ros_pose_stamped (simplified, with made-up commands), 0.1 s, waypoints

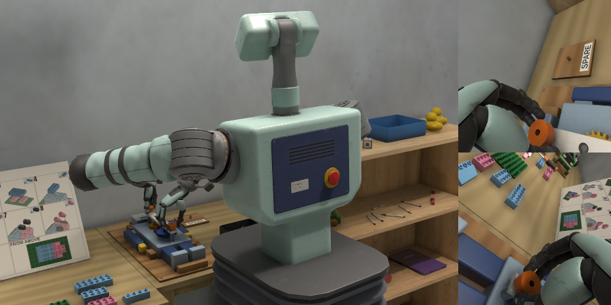R 394 111 100, 0 -1 -100, 26 96 -1, 20, tips 13 24 104, 19 57 105, 5 57 104. L 559 102 100, -1 1 -100, -75 66 1, 32, tips 13 -16 104, 21 -61 105, 6 -61 105. Base. Camera -1023 862 754, 80 -54 -27, -56 -83 -2
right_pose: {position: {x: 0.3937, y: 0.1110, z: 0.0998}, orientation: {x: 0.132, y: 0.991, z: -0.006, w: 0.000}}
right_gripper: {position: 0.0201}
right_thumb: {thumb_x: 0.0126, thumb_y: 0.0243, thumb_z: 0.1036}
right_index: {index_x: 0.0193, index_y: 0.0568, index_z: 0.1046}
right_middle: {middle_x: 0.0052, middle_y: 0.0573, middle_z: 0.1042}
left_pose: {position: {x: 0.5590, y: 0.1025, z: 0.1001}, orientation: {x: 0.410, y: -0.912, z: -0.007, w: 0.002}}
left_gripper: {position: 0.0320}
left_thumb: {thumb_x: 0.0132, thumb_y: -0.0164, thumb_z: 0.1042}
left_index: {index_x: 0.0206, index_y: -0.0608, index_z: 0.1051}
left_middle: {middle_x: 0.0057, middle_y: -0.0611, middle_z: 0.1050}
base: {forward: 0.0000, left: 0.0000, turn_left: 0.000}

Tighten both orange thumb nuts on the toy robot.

right_pose: {position: {x: 0.3946, y: 0.1124, z: 0.1001}, orientation: {x: 0.438, y: 0.899, z: -0.003, w: -0.001}}
right_gripper: {position: 0.0061}
right_thumb: {thumb_x: 0.0143, thumb_y: 0.0406, thumb_z: 0.0987}
right_index: {index_x: 0.0183, index_y: 0.0478, index_z: 0.1027}
right_middle: {middle_x: 0.0051, middle_y: 0.0473, middle_z: 0.1012}
left_pose: {position: {x: 0.5609, y: 0.1016, z: 0.1009}, orientation: {x: 0.680, y: -0.734, z: -0.004, w: 0.002}}
left_gripper: {position: 0.0313}
left_thumb: {thumb_x: 0.0126, thumb_y: -0.0173, thumb_z: 0.1041}
left_index: {index_x: 0.0205, index_y: -0.0613, index_z: 0.1051}
left_middle: {middle_x: 0.0057, middle_y: -0.0602, middle_z: 0.1050}
base: {forward: -0.0002, left: 0.0000, turn_left: 0.000}
